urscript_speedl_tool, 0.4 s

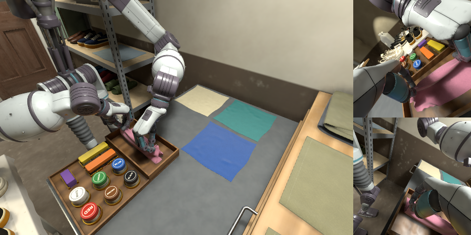R -266 526 567, -12 99 3, 66 5 75, 0, tips 23 66 148, 30 81 153, 6 65 152. L -113 525 454, 11 99 -11, 66 0 75, 0, tips 24 -56 152, 30 -76 153, 6 -61 155. Base. Camera 606, -1 64 77, 100 2 0

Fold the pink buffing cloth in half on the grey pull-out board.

speedl(in_tool([-0.007, -0.053, 0.070, 0.12, -0.18, 0.01]), a=5) # right
rq_move(255) # right
set_thumb([0.000, 0.000, 0.000]) # right
set_index([0.000, 0.000, 0.000]) # right
set_middle([0.000, 0.000, 0.000]) # right
speedl(in_tool([0.007, -0.050, 0.069, 0.01, 0.21, 0.00]), a=5) # left
rq_move(255) # left
set_thumb([0.000, 0.000, 0.000]) # left
set_index([0.000, 0.000, 0.000]) # left
set_middle([0.000, 0.000, 0.000]) # left
set_base([0.000, 0.000, 0.000])
